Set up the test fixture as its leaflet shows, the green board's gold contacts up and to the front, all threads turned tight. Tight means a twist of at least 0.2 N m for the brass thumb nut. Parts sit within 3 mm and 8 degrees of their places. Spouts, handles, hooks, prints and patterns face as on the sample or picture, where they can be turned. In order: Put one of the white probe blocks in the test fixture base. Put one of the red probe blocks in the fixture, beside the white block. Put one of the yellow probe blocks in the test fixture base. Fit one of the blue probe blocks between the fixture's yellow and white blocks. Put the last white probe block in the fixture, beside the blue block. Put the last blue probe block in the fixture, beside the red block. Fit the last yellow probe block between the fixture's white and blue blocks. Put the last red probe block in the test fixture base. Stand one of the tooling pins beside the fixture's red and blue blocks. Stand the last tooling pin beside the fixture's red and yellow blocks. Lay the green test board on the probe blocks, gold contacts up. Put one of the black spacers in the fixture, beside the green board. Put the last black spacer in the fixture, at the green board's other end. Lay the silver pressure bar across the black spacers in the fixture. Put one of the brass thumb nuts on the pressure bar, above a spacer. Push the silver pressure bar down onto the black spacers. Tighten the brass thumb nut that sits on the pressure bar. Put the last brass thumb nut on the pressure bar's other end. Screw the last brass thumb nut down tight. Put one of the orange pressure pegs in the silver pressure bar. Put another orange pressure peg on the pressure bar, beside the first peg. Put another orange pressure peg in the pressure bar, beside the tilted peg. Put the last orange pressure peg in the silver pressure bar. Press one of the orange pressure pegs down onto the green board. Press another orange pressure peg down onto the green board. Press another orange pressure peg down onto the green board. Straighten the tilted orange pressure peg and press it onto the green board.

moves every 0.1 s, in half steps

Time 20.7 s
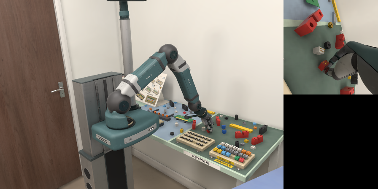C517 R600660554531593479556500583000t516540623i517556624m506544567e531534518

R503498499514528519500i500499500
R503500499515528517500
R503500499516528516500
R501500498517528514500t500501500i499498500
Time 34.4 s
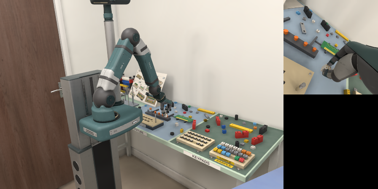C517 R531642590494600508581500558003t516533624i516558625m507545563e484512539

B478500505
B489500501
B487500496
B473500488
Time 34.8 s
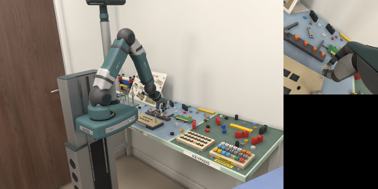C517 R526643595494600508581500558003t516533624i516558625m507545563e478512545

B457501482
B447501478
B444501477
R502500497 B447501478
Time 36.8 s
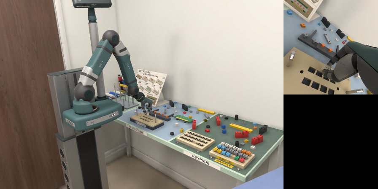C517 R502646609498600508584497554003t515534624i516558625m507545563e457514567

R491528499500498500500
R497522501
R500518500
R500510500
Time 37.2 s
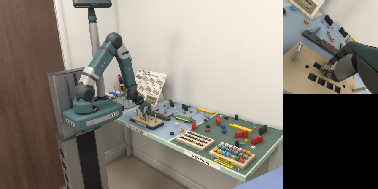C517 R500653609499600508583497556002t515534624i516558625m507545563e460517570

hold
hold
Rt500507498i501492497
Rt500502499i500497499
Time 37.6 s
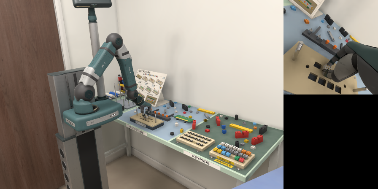C517 R500653609499600508583497556003t515533624i516558625m507545563e460517570

Rt500499500i500501500
R500498500t500497500i500503500
R500486500
R504470498
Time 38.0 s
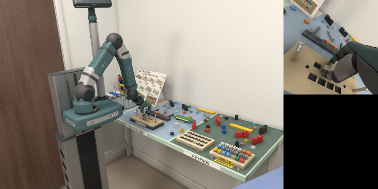C517 R500652609499600508583497556007t515531624i516560625m507545563e459517570

R517452489499502497500t500501500i499503500m500500502
R535448480498504496500t500501500m500497504
R559466469495506497500m500499507
R581488461492508494500t500499500m500500504
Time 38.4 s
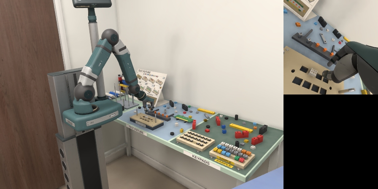C517 R507643605501600506585496553007t515531624i515563625m507542567e456511563

R593500454492508494500m499500503
R595504451490508493500m499500502
R592506448490506493500
R592506448490506493500m500500502
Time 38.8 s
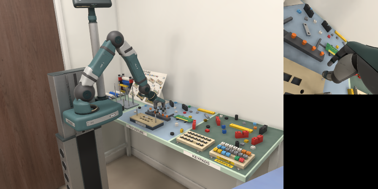C517 R527644596505600499587496549008t515530624i515564625m506543571e464515559

R594506449490504493500m500500502
R594506449489504495500m500500502
R593506451491502496500m500500502
R593506451491502496500m500501502
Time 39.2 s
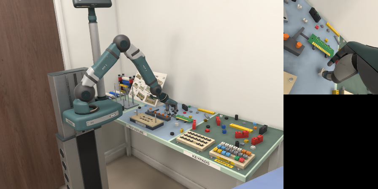C517 R547645586508599492588497547008t515530624i515564625m506543573e473521556

R591506450492502494500
R592506448490500493500
R593504451489500495500
R591506453491500496500
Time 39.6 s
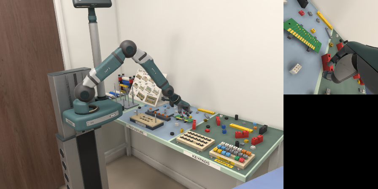C517 R567647575511598485588497547008t515530624i515564625m506543574e481529552

R591506453491498496500
R591506450489498495500
R584504453491498496500
R575504459492498497500
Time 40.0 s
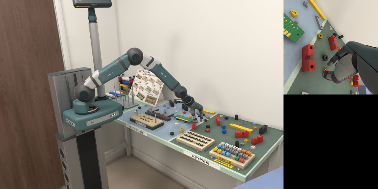C517 R586648566513597478588499548008t515530624i515564625m506543574e489539548

R557504468492498497500
R538502479
R518500491
R505500496498500499500
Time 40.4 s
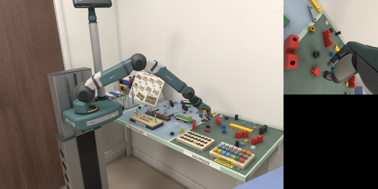C517 R595648561514596475587500549008t515530624i515564625m506543574e493546546

hold
hold
R501508498498498499500t500493501i500507500
R502516494497496498500t500492501
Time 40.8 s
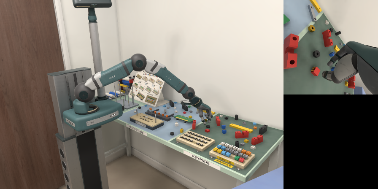C517 R595649561515595474587500550010t515529624i515565625m506544574e493546546

R503522492497496498500i500506500
R502524494497496498500t500497500
R501526496
R499524497499498497500
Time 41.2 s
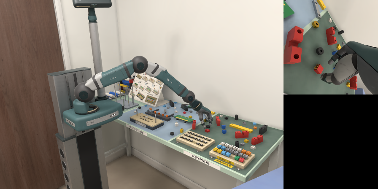C517 R596654559517595472585500552019t515523625i515571625m506544574e495550546

R501524498
R498524499
R500522500500500500500
R500520500
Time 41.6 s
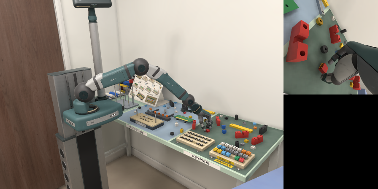C517 R596659559517594472585500552019t515523625i515571625m506544574e496553546

R500514500
hold
hold
hold
Rt500506500i500495500
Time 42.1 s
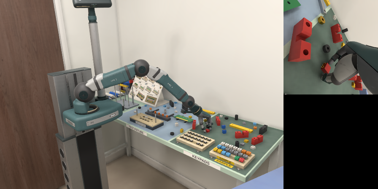C517 R596661559517594472585500552019t515523625i515571625m506544574e497554546

hold
Rt500506500i500495500
Rt500505500i500495500
Rt500504500i500495500
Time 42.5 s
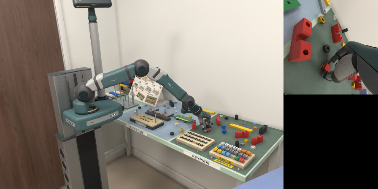C517 R596661559517594472585500552010t515529625i515565626m506544574e497554546

Rt500504500i500494500
Rt500501499i500498499
Rt500505498i501494498m500500499
Rt501510497i502491497m500500497
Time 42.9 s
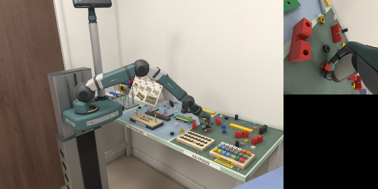C517 R596661559517594472585500552007t515530624i515562625m506544574e497554546

Rt501513497i502489497
Rt501512497m500500497
Rm500500497
Rm500500497
Rm500500497
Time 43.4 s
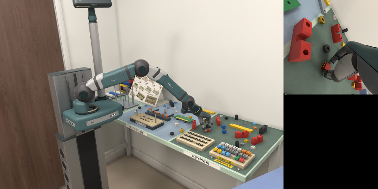C517 R596661559517594472585500552006t515532624i516562625m506544568e497554546

hold
Rm500500497
hold
Rm500500497
R501500498503506502500
R502500497513516506500m500501498
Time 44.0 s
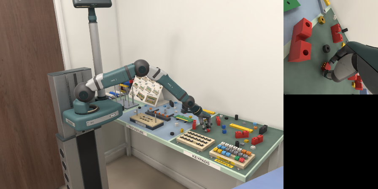C517 R596661559516595473586500551006t515532624i516562625m507544565e497554546

R502500497518524509500
R502500497521528509500
R502500497521528509500
R502500494522528507500
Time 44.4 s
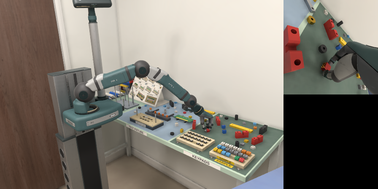C517 R596661559506599484594500534006t515532624i516562625m507545563e497556545

R502502494520528506500
R501502496521528504500
R501502496519528503500
R500502493521528502500
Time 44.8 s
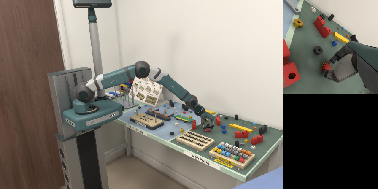C517 R596661559501600499599499513006t514532624i516562625m507545563e497556544

R499502494521530502500
R499504494521530502500
R499504494520528499500t504511497m500500499
R496504495521528497500
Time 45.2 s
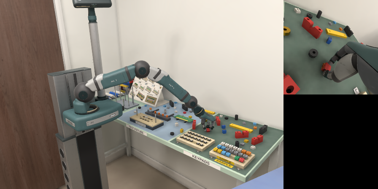C517 R597661558502599514600499492006t514532624i516562625m507545563e497555543

R496504495521528497500
R496506495522528496500
R496506495523528494500
R495506497522526493500
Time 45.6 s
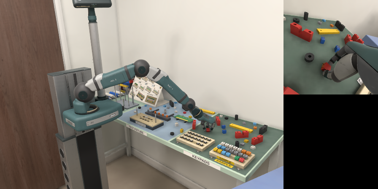C517 R596661558508596527596499474006t515533624i516562626m507545563e497554542

R495506497523526491500
R495506497524526489500
R495508497524524489500
R495508497525524488500
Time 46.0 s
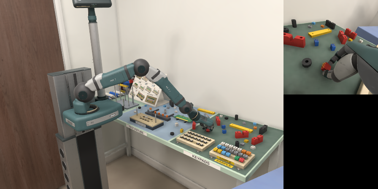C517 R596661557522588542589499454006t515532624i516562626m507545563e497553541

R494508498527524484500
R494510498527522482500
R496504499522516486500
R497494501512508493500
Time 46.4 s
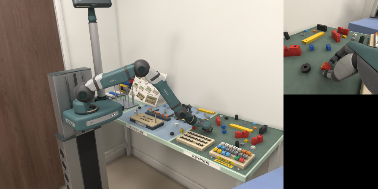C517 R595661557539576552580500440006t516532624i516562626m507545563e497554541

R502478501
R500462500
R498462499
R500468500
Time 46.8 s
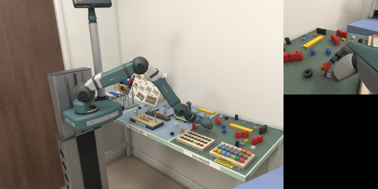C517 R596655557540575553580500440006t517532624i516562626m507545563e495549541

R500480500
hold
hold
hold
